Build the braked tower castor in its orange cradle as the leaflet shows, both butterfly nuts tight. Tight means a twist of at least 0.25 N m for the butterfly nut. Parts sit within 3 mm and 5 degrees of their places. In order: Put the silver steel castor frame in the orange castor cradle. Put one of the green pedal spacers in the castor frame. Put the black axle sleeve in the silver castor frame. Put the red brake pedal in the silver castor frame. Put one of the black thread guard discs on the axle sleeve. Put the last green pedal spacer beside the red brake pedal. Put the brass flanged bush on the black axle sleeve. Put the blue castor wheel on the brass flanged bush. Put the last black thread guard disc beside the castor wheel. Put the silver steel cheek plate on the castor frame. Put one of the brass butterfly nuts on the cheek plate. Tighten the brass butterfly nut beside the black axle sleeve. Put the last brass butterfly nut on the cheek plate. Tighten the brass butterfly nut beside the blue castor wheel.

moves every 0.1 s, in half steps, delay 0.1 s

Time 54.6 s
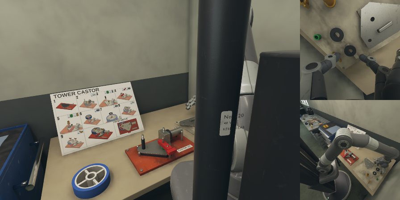C518 R590589480500600500402500521053t500460676i530624657m500537678r470625657e573478392

hold
hold
R500516500
R500532500
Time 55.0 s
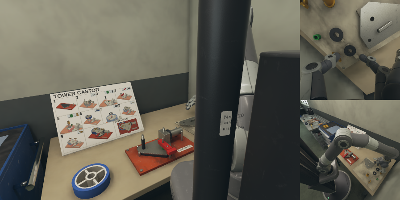C518 R590590480500600500402500521053t500460676i530624657m500537678r470625657e573478393

R500538500
R500532500
R500524500
R498518499
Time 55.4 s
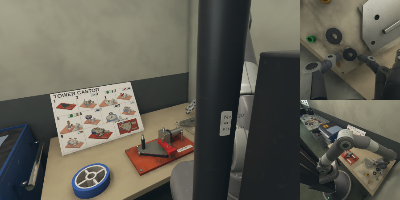C518 R590597480500600500402500521053t500460676i530624657m500537678r470625657e574480395

R498510499
R500504500500498500500
hold
hold
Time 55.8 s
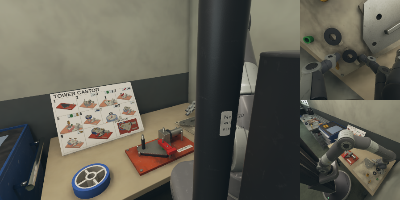C518 R590598480500600500402500520053t500460676i530624657m500537678r470625657e574481396

Rt500504500m500497500
Rt500505500m500491500
Rm500495500
Rt500505500m500496500
Rt500505500m500497500
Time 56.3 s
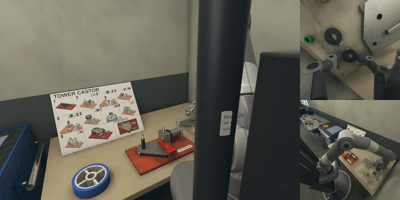C518 R590598480500600500402500520042t500466676i530624657m500531678r470625657e574481396

hold
Rt500501500m500501500
Rt500504499i500499501m500494499r500498502
Rt500508498i500493506m500487497r500493506
Rt500511497m500482495
R498498499i500492506m500484495r500492506
R498482499t500513497i500492506m500484495r500492506
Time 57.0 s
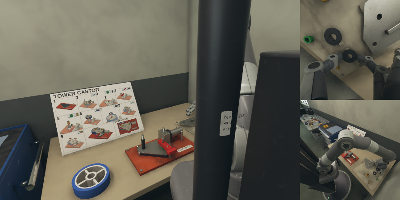C518 R590598480500600500402500520039t500467676i530619662m500529677r470619662e574481395

R500462500i500492506r500492506
R497438496i500492505r500492505
R488424489500496500500t500512497i500492505r500492505
R458428465500490500500i500492505r500492505
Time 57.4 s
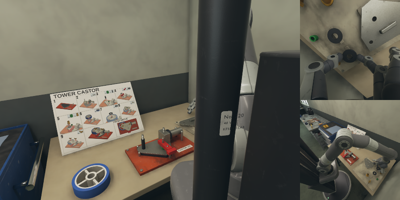C518 R590588480500600500402500520038t500467676i530609669m500529677r470609668e573476390

R429446443500486500500i500492505r500492505
R412468428498484499500i500492504r500492505
R407486424498484499500i500495502r500493504
R405494420497484501500
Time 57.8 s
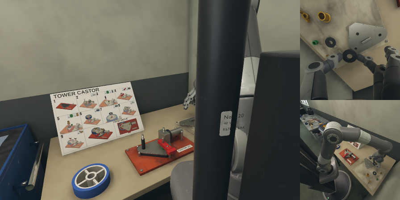C518 R573578467500600501400500509038t500467676i530599675m500529677r470600674e566467375

R405492420497484501500i500496501
R405492420498484499500
R404492422498484499500
R405492420497484501500
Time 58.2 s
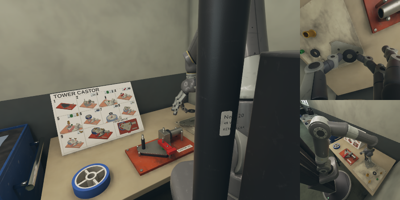C518 R552576449501600501400501496038t500467676i530595676m500529677r470597676e561461360

R405492420499484502500
R404492422499484502500
R404492422497484501500
R404492422497482501500
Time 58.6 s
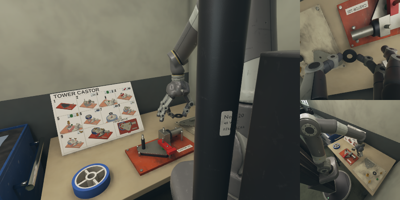C518 R531575431501600501401501484038t500467676i530594676m500529677r470597676e558458347

R404492422497482501500
R405492423499484502500
R407492424499484502500
R414492428498486499500
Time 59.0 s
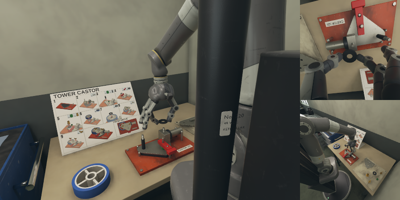C518 R510573414501600501404501471038t500467676i530594676m500529677r470597676e557458339

R424494435498488499500
R435498448499488502500
R450504459499490502500
R468518475499494502500
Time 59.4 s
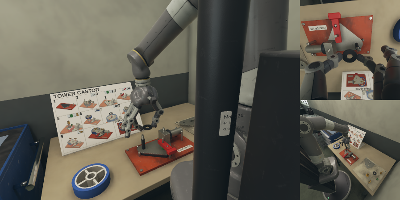C518 R494572401502600501408502462038t500467676i530594676m500529677r470597676e555458338

R487528491
R496520498
R500506500
hold
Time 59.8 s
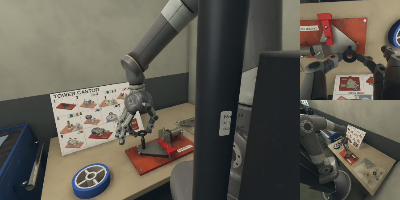C518 R491576398501600501408502460038t500467676i530594676m500529677r470597676e554458341

hold
R504502502499498502500
R504508502
R502514501499500502500
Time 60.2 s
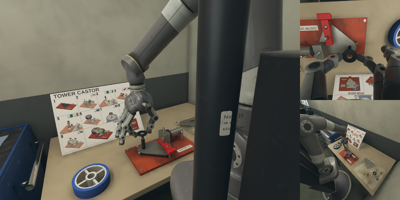C518 R491577399501600501409501460038t500467676i530594676m500529677r470597676e554458341

R500520500
R500522500
R501520498
R501516498
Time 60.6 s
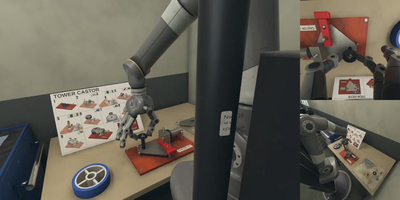C518 R491581399500600500408500460038t500467676i530594676m500529677r470597676e553458344

R500512500
R500510500
R500510500
hold
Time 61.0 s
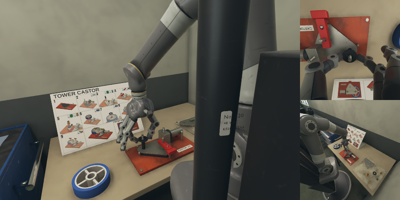C518 R491584398500600500408500460038t500467676i530594676m500529677r470597676e552458345

hold
hold
R500514500
R500530500
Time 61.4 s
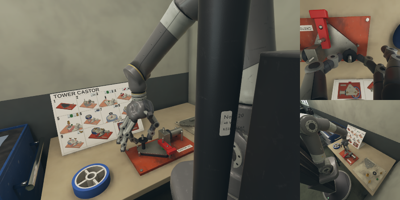C518 R491585399500600500408500460038t500467676i530594676m500529677r470597676e552459346

R502532501
R502528501
R500522500
R500518500
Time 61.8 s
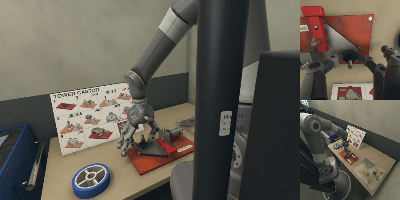C518 R491592399500600500408500460038t500467676i530594676m500529677r470597676e550460351

hold
hold
Rt500509498m500487497
R500500500t500503499m500496499
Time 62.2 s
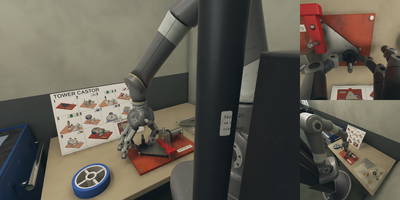C518 R491593399500600500408500460038t500467675i530594676m500529677r470597676e550460351

Rt500499500m500501500
R500498500t500498500m500502500
R501496498t500496500m500503500
R500488500t500496500m500503500
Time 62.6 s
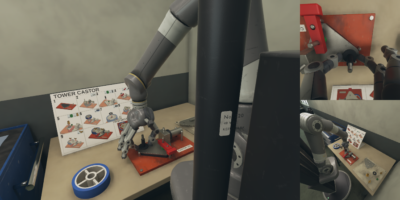C518 R491592399500600500408500460043t500465676i530594676m500532678r470597676e550460351

R500468500i500502499m500503500r500502499
R500444500i500514493r500513492
R502420501i500517491m500502500r500517490
R511408504500504500500i500521488r500516490
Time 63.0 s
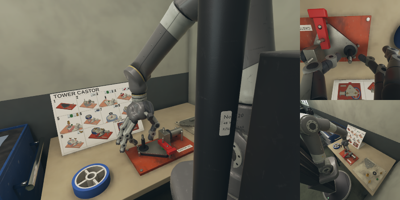C518 R491581399500600501408500460049t500462676i530605671m500535678r470607670e553458343

R542422523498512499500i500515490r500515489
R578448541498520499500t500504500i500514489m500496500r500512490
R600480555498524499500t500511500m500489500
R608504557499524497500t500503500i500504496m500496500r500504497
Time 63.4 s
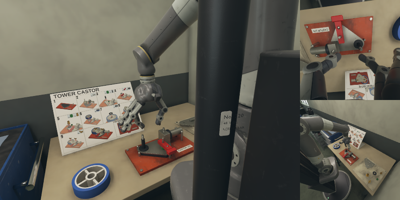C518 R506569406499600500404499472043t500465676i530623659m500532678r470623658e558457333

R609516560499524497500t500501500i500502498m500498500r500502498
R611516559501524498500t500504500m500496500
R612516557501524498500t500504500
R610514558501524498500
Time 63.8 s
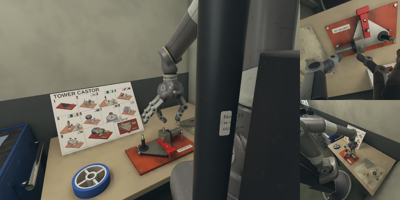C518 R530572419499600500401499490033t500470676i530624657m500526678r470624657e559457336

R609514560501524498500t500501500
R610516558501524498500t500506499i500497503m500491498r500496504
R610516558501524498500t500501500i500500501m500498500r500500501
R610516558501524498500t500506499i500497503m500492498r500496503
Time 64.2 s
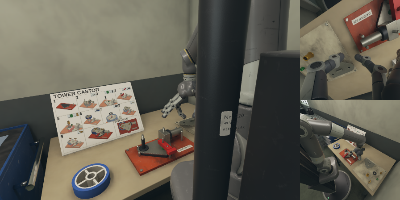C518 R554575432499600500400499508023t500474675i530623658m500520677r470623658e561458346

R610514558501524498500t500500501i500501499m500504501r500501499
R610514558501524498500i500501499r500502498
R610514558502524496500r500503497
R610516558502524496500t500499500r500505496
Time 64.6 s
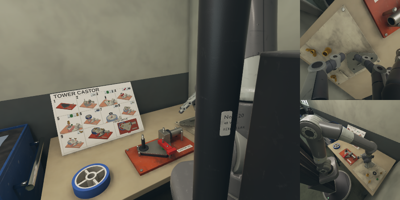C518 R579578445499600499404500527026t500474676i530624657m500523678r470621660e565461360

R608516557501522498500r500505496
R605514558501522498500r500505496
R598514554503522499500
R586512547503520499500
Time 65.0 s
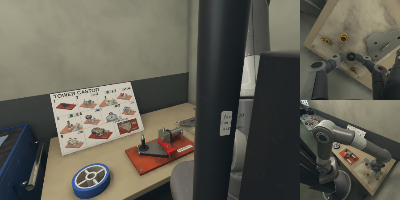C518 R602582457500600499410500543027t500473676i530624657m500524678r470625657e573467375

R572514540503516499500
R556518531501512498500
R533526518501508498500
R514528508503506499500r500502498
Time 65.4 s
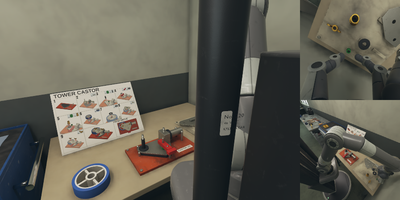C518 R615586464500600499414500552027t500473676i530624657m500524678r470623658e578473384

R504518502
R500506500501500498500
hold
hold
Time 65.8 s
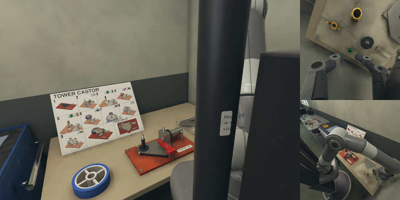C518 R615589464500600500415500553027t500473676i530624657m500524678r470623659e578474385

R498516499
R498532499
R498538499
R498532499
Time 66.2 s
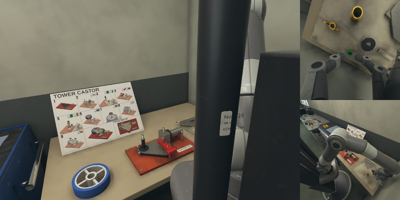C518 R615594464500600500415500553027t500473676i530624657m500524678r470623659e579475387

R498524499
R498518499
R500510500
hold
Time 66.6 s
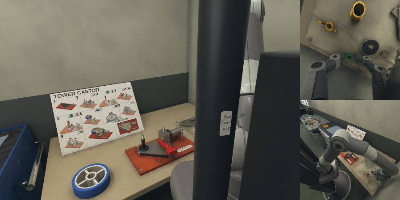C518 R615598464500600500415500553027t500474676i530624657m500524678r470623659e579476388

hold
Rt500504500m500496500r500502498
hold
Rt500504500m500496500
Rt500504500m500496500
Rt500504500m500496500
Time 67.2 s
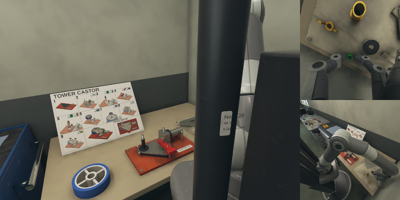C518 R615598464500600500415500553019t500477676i530624657m500520678r470622659e579476388

Rt500504500m500496500
Rt500500501m500499500
Rt500503499i500498502m500494498r500501499
Rt500508497i500493506m500487495r500498502
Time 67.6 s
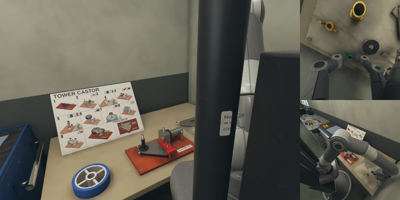C518 R615598464500600500415500553015t500479676i530624657m500518678r470622660e579476388

Rt500511496m500483493r500494505
R500490500i500492506r500492507
R500472500t500511496i500492506m500484494r500491506
R496446498t500509497i500492506m500487495r500493505
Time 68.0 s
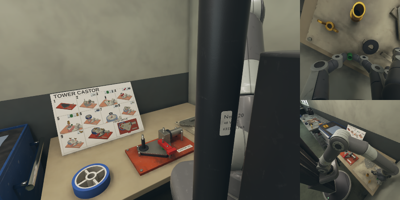C518 R615595464500600500415500553012t500480675i530615665m500516677r470613667e579475387

R490424492500498500500t500505498i500492505m500492497r500493505
R465424476499494502500i500492505m500493498r500492505
R429442454499490502500t500506498i500492505m500491497r500495503
R405464436500488500500t500507498i500492505m500489496r500499500
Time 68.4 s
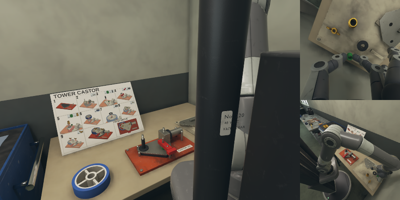C518 R607581459500600501413499549013t500480675i530606671m500517678r470604673e574468376

R395480429499486502500t500508497i500493504m500486494r500498501
R394490428499486502500t500509497m500485494r500497502
R391494429499488502500t500510496m500483493r500495502
R389494428498488504500i500498501r500497501
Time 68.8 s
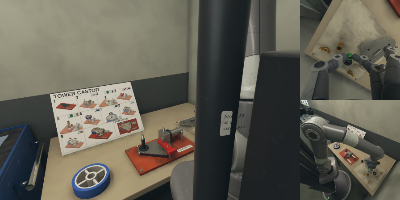C518 R583577443499600502408499540012t500480675i530599675m500516677r470602674e566460357

R392494427498486504500t500511496i500498501
R394494428499486502500r500496502
R391492429499488502500
R389492428498488504500
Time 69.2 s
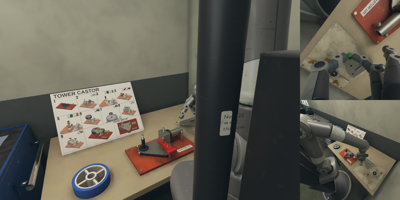C518 R559576427499600502405498530012t500481675i530598676m500516677r470598675e561457340

R391494429498486504500
R394492428498486504500
R394492428498488504500
R396494431500488504500
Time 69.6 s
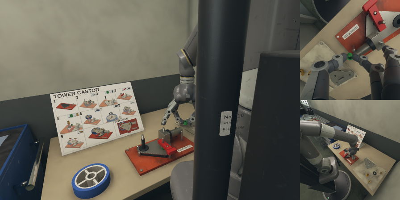C518 R535574411497600502402497521012t500481675i530598676m500516677r470596676e560458326

R404494438498488504500
R415496447498490504500
R429500454498492504500
R449510468498494504500
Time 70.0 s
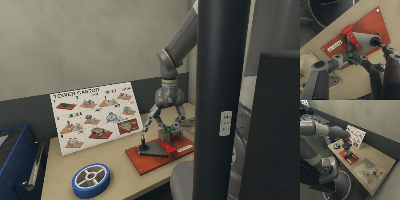C518 R517573398496600501401496513012t500481675i530597676m500516677r470596676e561458321

R473524483498496504500
R489526494
Rt500508497i500499500m500486495r500499500
R500502500t500507498m500488496
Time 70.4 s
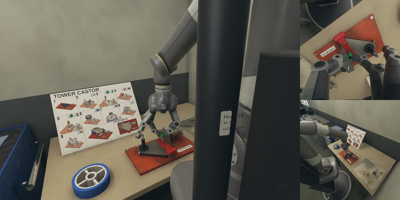C518 R513578396495600501401495511012t500481675i530597676m500516678r470596676e560458323

Rt500504499i500498500m500493498r500498500
Ri500499500r500500499
R500500500i500501500r500502499
Ri500502499
R502500501497498501500
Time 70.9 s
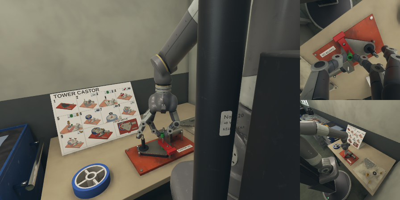C518 R513578396495600501401495511013t500480676i530596676m500517678r470596675e560458323

R504502500
R503508499497500501500
R500512500
R500512500
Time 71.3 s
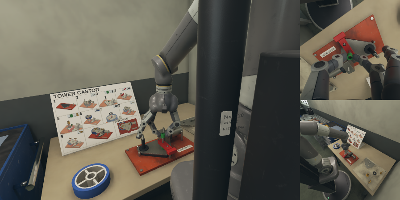C518 R513579396494600499401494511013t500480676i530597675m500517678r470597675e560458325

R500510500
hold
R500502500
hold
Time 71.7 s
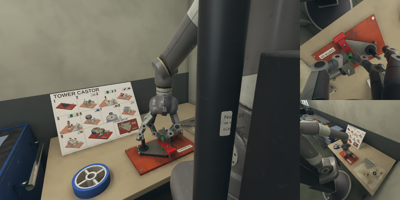C518 R513581396494600498401494511013t500480676i530597675m500517678r470597675e560458326

hold
R500510500
R500520500
R500522500
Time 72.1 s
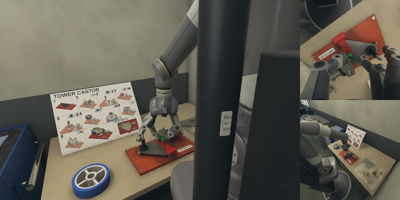C518 R513583396494600498401494511013t500480676i530597675m500517678r470597675e559457328

R500516500
R500508500
hold
Rt500506498m500491496
Rt500507498i500499501m500489496r500499501
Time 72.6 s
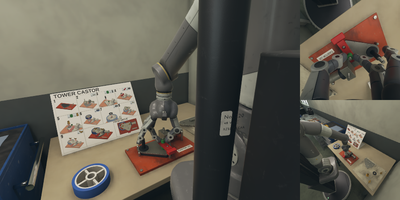C518 R513585396494600499401494511012t500480675i530597675m500516678r470597675e559457329

Rt500505498m500491497
Rt500502499i500499500m500497499r500499500
Rt500499500i500500499m500501500r500500499
R500498500t500498500i500501499m500502500r500501499
Rt500496500m500503500
R502496501t500495500m500504500
R502488501i500508496m500505500r500508496
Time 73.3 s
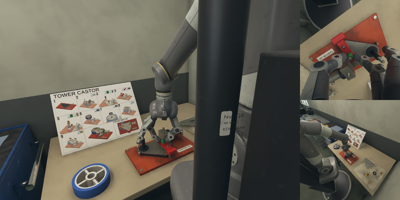C518 R513585396494600499401494511018t500478676i530597675m500519678r470597675e559457329

R502468501t500494500i500514492m500508500r500515492
R507452504500498500500t500495500i500516490r500517490
R537456520i500515490r500515490
R570472539501498498500i500511493r500513490
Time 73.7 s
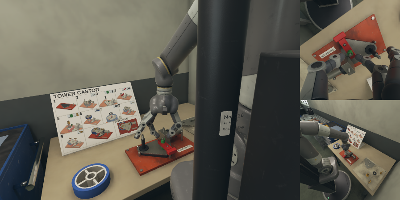C518 R515577397494600499401494510031t500472676i530611667m500527678r470612667e561458323

R593490551i500508495r500510492
R603504557500498500500i500507495r500507494
R609510560i500505496r500504497
R609508560501498498500
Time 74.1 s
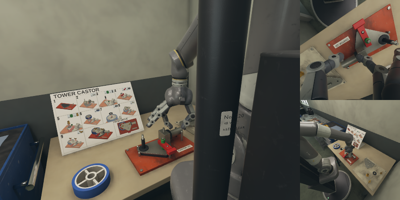C518 R535575408493600499401493508033t500471676i530623659m500528678r470623658e561457327

R609508560502498496500
R609508560502496496500
R609510560
R609510560502498496500
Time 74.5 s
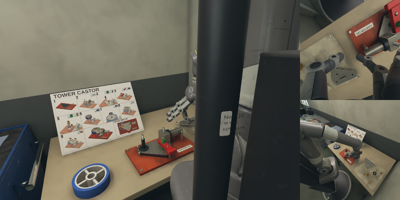C518 R559577421494600499400494506033t500471676i530624657m500528678r470625657e562457339

R607508559
R605508558502498496500
R598508554
R588508548501498498500
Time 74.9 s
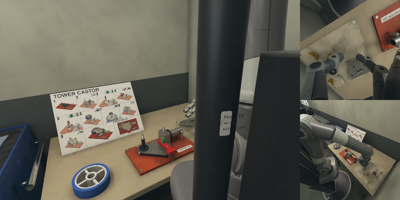C518 R583579434495600499400495504033t500471676i530624657m500528678r470625657e566460354

R572510540
R556516531
R533524518504500497500
R514528508
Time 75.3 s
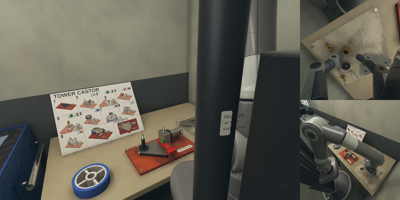C518 R597582442495600499400495503034t500471676i530624657m500528678r470625657e569462364

R502518501
R500506500
hold
R500500500500498500500
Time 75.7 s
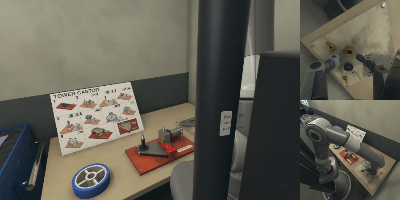C518 R598585442495600500400495503034t500471676i530624657m500528678r470625657e569463365

hold
R500500500500500500500
R500502500
R500516500
